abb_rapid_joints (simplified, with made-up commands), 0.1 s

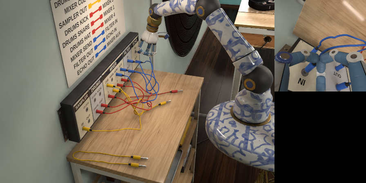R joints 27 43 -3 69 11 56 -130, 621 -275 153, 25 0 -97, -9 100 -2, 0, tips 0 -11 133, 8 3 132, -3 3 132. Torso joints 582. Base. Camera 90 1079 896, 33 -76 -56, -93 -37 -5
MoveAbsJ [26.8,43.1,-3.5,69.1,11.5,55.6,-130.0], v10, fine, tool0;
g_MoveTo 0.0;
Set_thumb [0.0,-10.9,133.2];
Set_index [7.9,3.5,131.9];
Set_middle [-2.7,3.3,132.3];
Set_torso [582.5];
Set_base [0.0,0.0,0.0];

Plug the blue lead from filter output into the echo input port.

MoveAbsJ [26.8,45.0,-3.0,65.9,11.8,55.9,-129.9], v150, fine, tool0;
Set_thumb [0.0,-3.1,127.4];
Set_index [-2.1,-0.7,125.1];
Set_middle [5.8,-3.4,124.6];
Set_base [-0.1,0.0,0.0];
